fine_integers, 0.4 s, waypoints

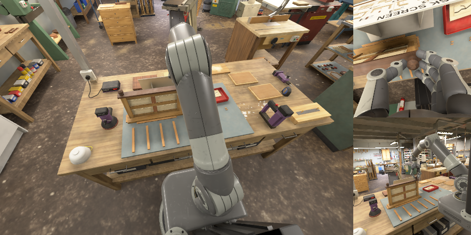R 688 -7 300, 0 0 -100, -27 -96 0, 27, tips 0 -24 176, 30 18 177, 0 26 179, -30 19 177. Base. Head -11 53. Camera 13 143 847, 59 -11 -80, -19 -98 0
68794,-686,30009,31123,-4227,-67,2692,0,-2390,17577,3034,1791,17664,0,2632,17869,-3034,1851,17668,0,0,0,-1899,9297

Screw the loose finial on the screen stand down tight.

68938,-899,30015,26253,-17190,-30,1180,0,-1456,17297,3034,1768,17674,0,1701,17634,-3034,1747,17668,-1,1,-6,-1894,9295
